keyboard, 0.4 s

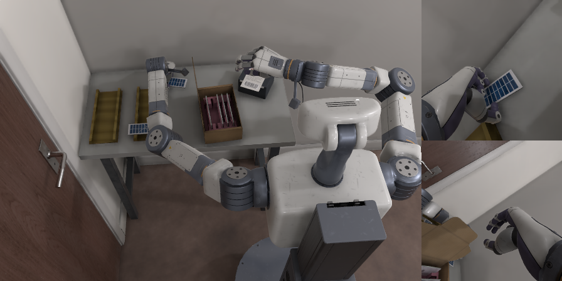R 69 904 878, -62 62 48, -71 -71 -1, 20, tips 15 29 125, 23 65 125, 6 64 125, -10 40 66, -21 39 60. L -221 1251 1150, -7 100 0, -17 -1 -99, 27, tips 16 -17 107, 16 -76 108, 6 -44 68, -10 -42 60, -22 -40 54. Base. Camera 2049, -3 83 56, 100 4 0

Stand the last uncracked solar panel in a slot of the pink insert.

R> x1 L> r4 x15 thumb 1 -4 -2 index 1 2 -2 middle 0 -1 -2 ring 0 -1 -3 little 0 -1 -1
